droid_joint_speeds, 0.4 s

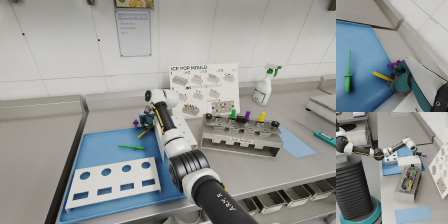R joints 62 9 51 28 -80 -26, 696 -252 933, -5 11 -99, 92 40 0, 0, tips 15 34 125, 16 55 126, 6 44 65, -10 42 58, -22 41 53. Torso joints 326. Base. Head -28 31. Camera 98 -46 1446, 73 -40 -55, -47 -88 2

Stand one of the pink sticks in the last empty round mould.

[-0.14, -0.10, 0.29, -0.11, -0.07, 0.22, 1.00, 0.000, 0.000, 0.000, 0.000, 0.000, 0.000, 0.000, 0.000, 0.000, 0.000, 0.000, 0.000, 0.000, 0.000, 0.000, 0.000, 0.000, 0.000, 0.000, 0.00, 0.00]
